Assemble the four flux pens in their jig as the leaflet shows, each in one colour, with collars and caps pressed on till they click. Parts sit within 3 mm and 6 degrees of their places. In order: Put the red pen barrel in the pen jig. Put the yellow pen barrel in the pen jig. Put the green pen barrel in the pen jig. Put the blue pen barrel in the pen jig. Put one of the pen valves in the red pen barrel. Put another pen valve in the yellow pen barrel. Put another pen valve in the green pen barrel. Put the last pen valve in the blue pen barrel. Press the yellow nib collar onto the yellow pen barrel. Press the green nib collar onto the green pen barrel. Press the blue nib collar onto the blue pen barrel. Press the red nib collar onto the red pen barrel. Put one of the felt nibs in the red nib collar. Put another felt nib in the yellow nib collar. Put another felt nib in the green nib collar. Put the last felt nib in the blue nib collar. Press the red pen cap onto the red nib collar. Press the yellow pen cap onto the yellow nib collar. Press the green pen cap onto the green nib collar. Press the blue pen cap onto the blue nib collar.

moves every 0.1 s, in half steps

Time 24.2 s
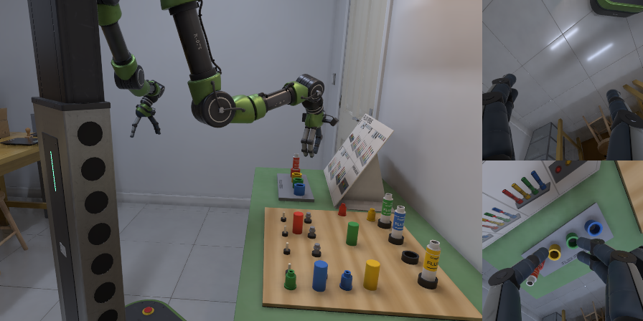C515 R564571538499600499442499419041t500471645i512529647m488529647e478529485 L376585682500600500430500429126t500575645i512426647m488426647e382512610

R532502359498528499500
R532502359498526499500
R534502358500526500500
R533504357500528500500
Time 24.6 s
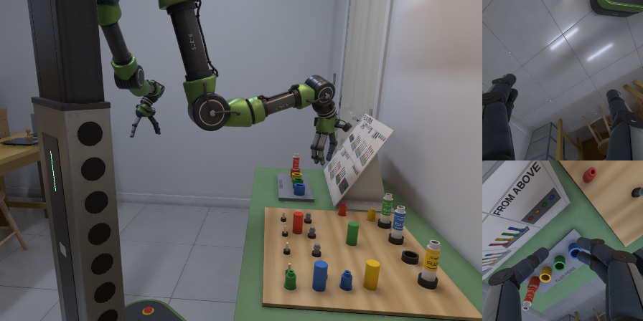C515 R570572516499600499430499429041t500471645i512529647m488529647e476530480 L376585682500600500430500429126t500575645i512426647m488426647e382512610

R533504357500528500500
R533502357498528499500
R532502359498526499500
R534502358498526499500
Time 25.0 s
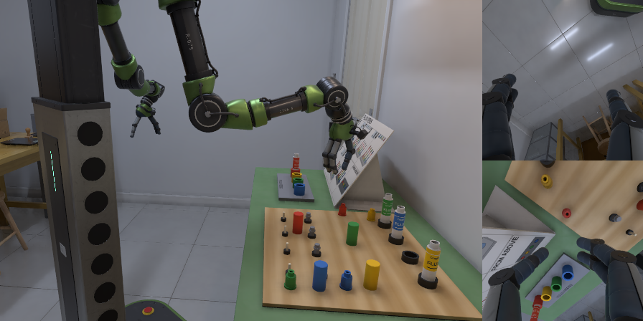C515 R575572493499600500420499441041t500471645i512529647m488529647e477530476 L376585682500600500430500429126t500575645i512426647m488426647e382512610

R533502360498528499500
R532504359500528500500
R532502359498528499500
R533502357498526499500
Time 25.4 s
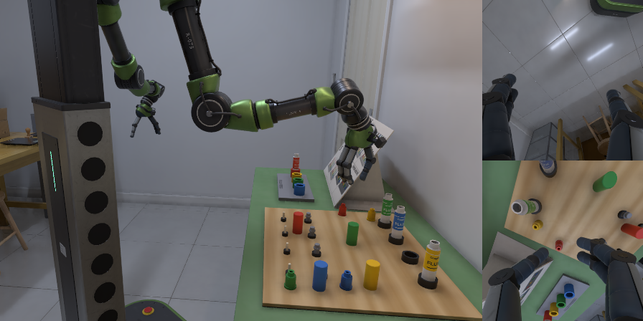C515 R581573470499600500411500454041t500471645i512529647m488529647e481529471 L376585682500600500430500429126t500575645i512426647m488426647e382512610

R533502357498526499500
R533502357500528500500
R532502359500528500500
R532502359500528500500
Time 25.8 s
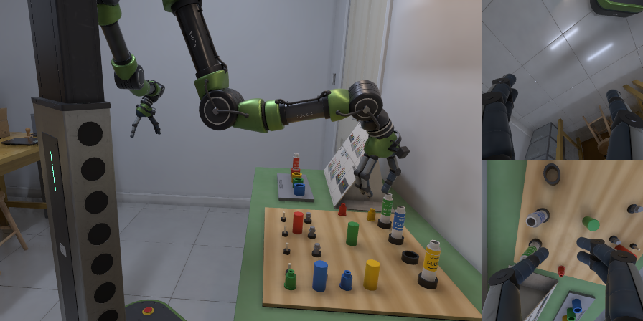C515 R587573447499600500405499468041t500471645i512529647m488529647e488526465 L376585682500600500430500429126t500575645i512426647m488426647e382512610

R532502359498526499500
R532502359498526499500
R532502359498528499500
R531504360498528499500
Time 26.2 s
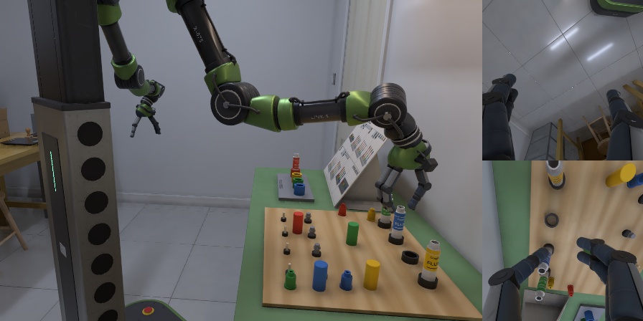C515 R592574424499600500402499483041t500471645i512529647m488529647e497521456 L376585682500600500430500429126t500575645i512426647m488426647e382512610

R529506367498526499500
R528510377498524499500
R522512404499518497500
R513514434499512497500
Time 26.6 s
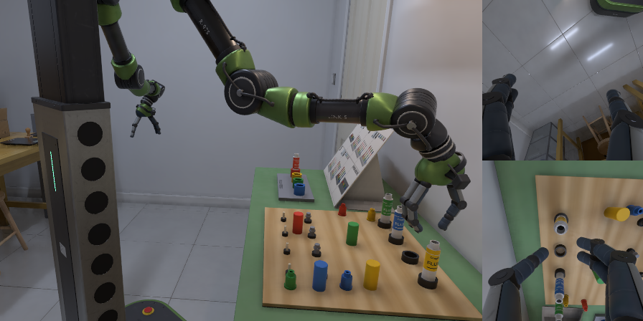C515 R597576404499600500400499496041t500471645i512529647m488529647e505513446 L376585682500600500430500429126t500575645i512426647m488426647e382512610

R505510464
R501506482498504499500
hold
hold
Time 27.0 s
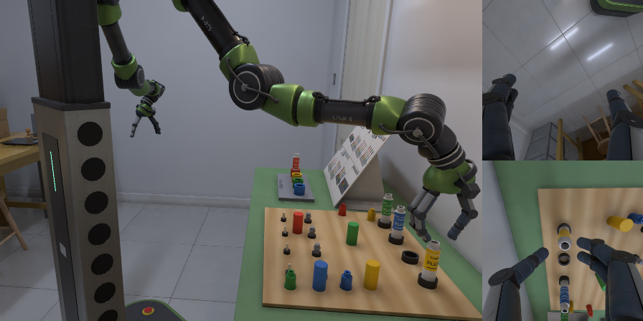C515 R598578400500600500400500500041t500471645i512529647m488529647e507511443 L376585682500600500430500429126t500575645i512426647m488426647e382512610

R498498499500500500500
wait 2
R498512499t500505500i500494500m500495500
R497526498
R496542500i500494500m500495500
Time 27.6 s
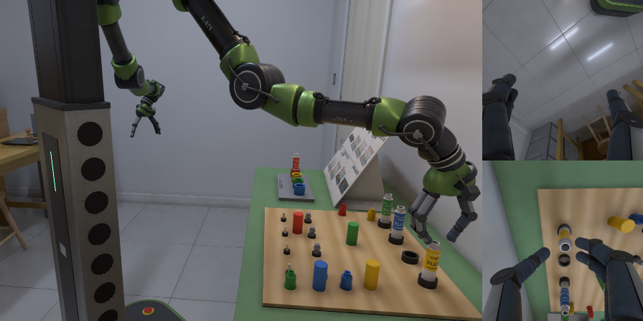C515 R598579399500600500400500499034t500474645i512525647m488525647e508510443 L376585682500600500430500429126t500575645i512426647m488426647e382512610

R496548500t500505500i500494500m500495500
R496544500t500505500i500494500m500495500
R498532499i500494500m500495500
R498518499t500505500i500494500m500495500
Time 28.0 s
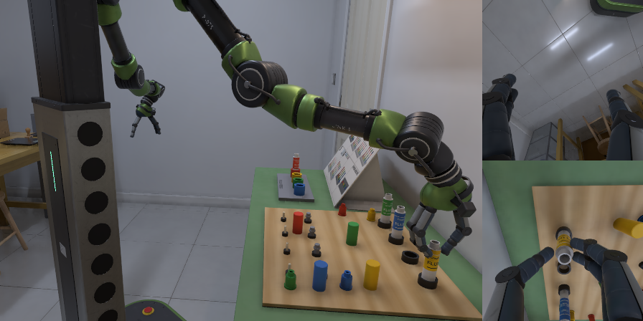C515 R598587399500600500400500500023t500479645i512518647m488520647e509509442 L376585682500600500430500429126t500575645i512426647m488426647e382512610

Rt500504500i500494500m500495500
Rt500505500i500494500m500495500
Rt500502499i500497499m500498499
Rt500506497i500495497m500495498
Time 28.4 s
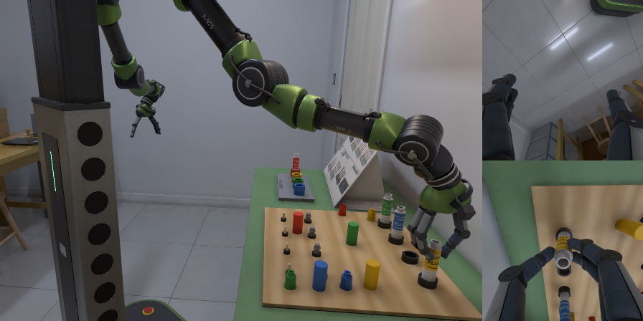C515 R598587399500600500400500499018t500481646i512515648m488517647e509509442 L376585682500600500430500429126t500575645i512426647m488426647e382512610

Rt500510496i500492496m500493497
R498488499t500511496m500492497
R498468499i500492497
R493450519500496500500
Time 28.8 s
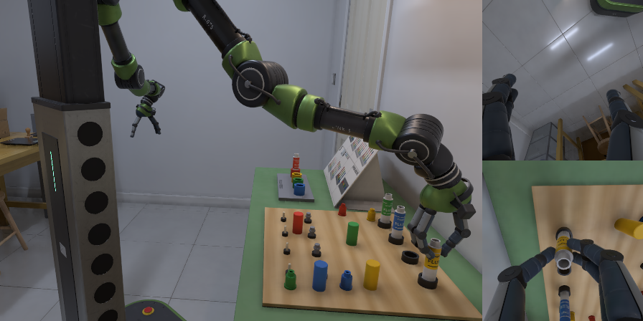C515 R598586399500600500400500500016t500483645i512515647m488517647e509509442 L376585682500600500430500429126t500575645i512426647m488426647e382512610

R482440554500490500500
R472446592500482500500m500492497
R464458620500476500500
R459474634500474500500
